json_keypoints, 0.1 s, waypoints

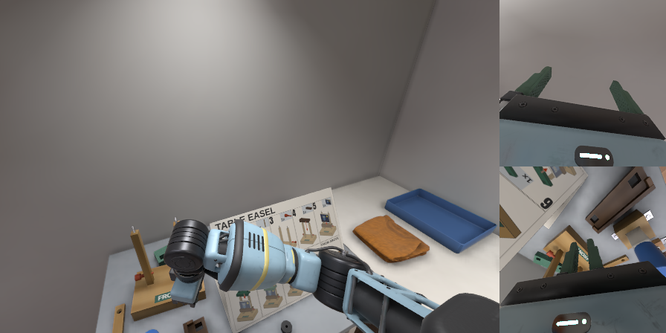R 461 -45 143, 20 1 -98, -83 53 -16, 18. L 699 308 777, 99 -16 -2, 14 93 -33, 110. Base. Camera 117 -37 656, 81 -36 -46, -41 -91 0
{"right": {"points": [436.7, -45.7, 260.9, 476.2, -54.7, 146.4, 444.8, -34.7, 140.2]}, "left": {"points": [580.3, 327.5, 779.4, 708.2, 368.8, 755.6, 689.3, 247.7, 799.0]}, "base": [0.0, 0.0, 0.000]}

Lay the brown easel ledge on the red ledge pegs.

{"right": {"points": [424.6, -43.3, 239.4, 448.5, -51.1, 120.6, 427.0, -20.2, 120.2]}, "left": {"points": [580.2, 328.0, 778.5, 708.3, 369.0, 755.2, 688.9, 247.8, 798.1]}, "base": [0.2, -0.3, 0.000]}
